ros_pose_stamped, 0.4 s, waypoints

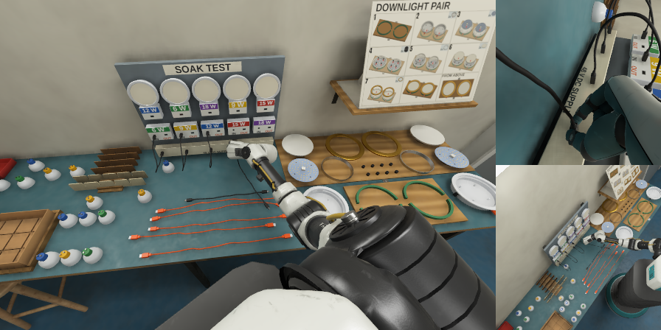R 613 -384 52, 72 -41 -57, 49 87 0, 0, tips 15 36 123, 17 56 125, 7 45 63, -10 42 56, -22 42 51. Base. Head -36 50. Camera 52 -48 717, 52 -38 -76, -59 -81 0
pose: {position: {x: 0.6126, y: -0.3845, z: 0.0515}, orientation: {x: 0.225, y: 0.856, z: -0.120, w: 0.450}}
gripper: {position: 0.0000}
thumb: {thumb_x: 0.0155, thumb_y: 0.0363, thumb_z: 0.1233}
index: {index_x: 0.0166, index_y: 0.0563, index_z: 0.1249}
middle: {middle_x: 0.0068, middle_y: 0.0449, middle_z: 0.0627}
ring: {ring_x: -0.0101, ring_y: 0.0423, ring_z: 0.0563}
little: {little_x: -0.0218, little_y: 0.0416, little_z: 0.0510}
base: {forward: 0.0000, left: 0.0000, turn_left: 0.000}
head: {pan: -0.629, tilt: 0.868}

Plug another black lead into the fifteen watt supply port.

pose: {position: {x: 0.6187, y: -0.3864, z: 0.0555}, orientation: {x: 0.226, y: 0.854, z: -0.122, w: 0.452}}
thumb: {thumb_x: 0.0200, thumb_y: 0.0707, thumb_z: 0.1054}
index: {index_x: 0.0230, index_y: 0.0226, index_z: 0.1048}
middle: {middle_x: 0.0068, middle_y: 0.0449, middle_z: 0.0626}
ring: {ring_x: -0.0096, ring_y: 0.0411, ring_z: 0.0574}
little: {little_x: -0.0214, little_y: 0.0416, little_z: 0.0508}
base: {forward: 0.0002, left: 0.0000, turn_left: 0.000}
